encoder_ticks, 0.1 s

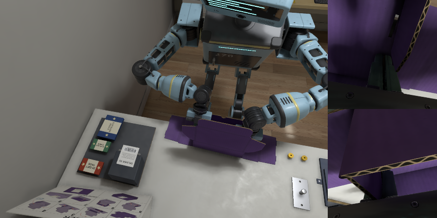R joints 108 35 -87 117 -134 88 -95, 539 -123 840, 54 -2 -84, 5 100 1, 3. L joints 130 24 -109 93 -88 72 -111, 549 97 836, 10 0 -99, 0 100 0, 2. Torso joints 348. Base. Camera 1036 -83 1812, -52 -20 -83, -24 97 -7
3276,2447,1062,3380,528,3044,968,3,3532,2316,805,3110,1050,2869,786,2,348,0,0,2048

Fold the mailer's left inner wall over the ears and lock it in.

3264,2453,1051,3381,505,3016,958,0,3522,2312,799,3104,1051,2867,790,0,347,0,0,2048
